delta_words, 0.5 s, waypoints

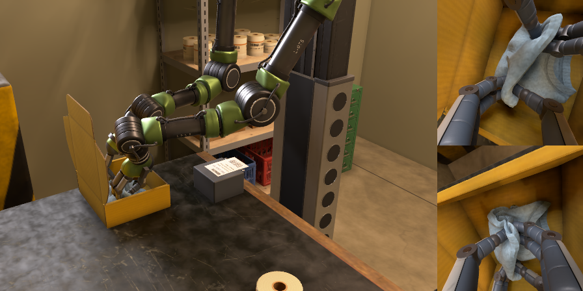R -304 715 1221, -12 98 -17, 91 18 36, 3, tips 0 -9 142, 12 11 145, -12 11 145. L -272 715 1134, -41 91 6, 68 26 69, 1, tips 0 8 141, 12 -10 144, -12 -9 144. Base. Camera 1612, 0 44 90, 100 0 0

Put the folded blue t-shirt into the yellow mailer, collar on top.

R right 9 up 1 away 1 tipnear 1 tipright 2 close 3t500523487i500479490m500480490 L right 5 up 2 near 1 tipnear 1 tipright 1 close 1t500477486i500519490m500518492
